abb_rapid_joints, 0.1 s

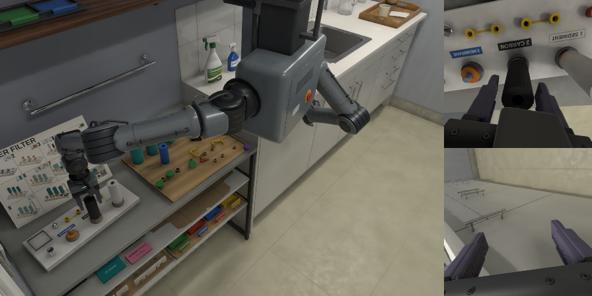R joints -56 -3 29 119 34 -48 -47, 19 -593 66, -4 -71 -70, -2 70 -71, 94. L joints 91 58 -122 78 -60 7 85, 489 485 128, 0 0 -100, -44 -90 0, 56. Torso joints 502. Base. Camera -387 925 1118, 41 -64 -65, -84 -54 0
T_ROB_R: MoveAbsJ [-55.7,-3.4,29.4,119.0,34.0,-48.4,-46.8], vmax, fine, tool0;
T_ROB_R: g_MoveTo 94.0;
T_ROB_L: MoveAbsJ [91.4,58.3,-122.2,78.0,-59.7,7.0,85.3], vmax, fine, tool0;
T_ROB_L: g_MoveTo 56.5;
Set_torso [501.9];
Set_base [0.0,0.0,0.0];

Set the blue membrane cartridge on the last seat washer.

T_ROB_R: MoveAbsJ [-55.7,-3.4,29.3,119.1,34.1,-48.4,-46.9], vmax, fine, tool0;
T_ROB_L: MoveAbsJ [93.9,59.6,-121.5,79.9,-62.6,6.8,85.3], vmax, fine, tool0;
Set_base [0.1,0.0,0.0];
